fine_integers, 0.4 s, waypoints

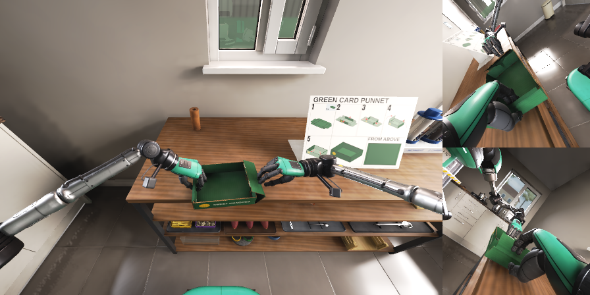R 457 -157 54, -3 71 -70, -2 70 71, 24, tips 15 28 124, 23 66 125, 6 68 125, -10 40 65, -22 39 60. L 451 99 29, 1 -2 -100, -11 99 -3, 3, tips 14 -38 123, 23 -57 124, 5 -57 124, -10 -43 56, -22 -42 51. Base. Head 0 35. Camera 141 0 507, 74 0 -67, 0 -100 0
45750,-15715,5383,495,-28837,-12028,2384,1508,2804,12364,2339,6611,12488,632,6765,12483,-979,4002,6548,-2156,3902,5958,45138,9905,2913,-1651,31292,-398,335,1442,-3835,12268,2314,-5665,12434,489,-5676,12373,-1032,-4320,5604,-2214,-4209,5106,0,0,0,5,6105

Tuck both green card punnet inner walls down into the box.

45677,-12883,6121,509,-28835,-12016,2868,1550,2512,12379,2339,6911,12588,580,6845,12492,-985,3969,6574,-2146,3939,5925,45156,9862,2875,-1661,31291,-424,0,1895,-6440,11068,2073,-4348,11833,494,-4104,11478,-1068,-4260,5542,-2173,-4213,5110,-40,0,1,11,6098
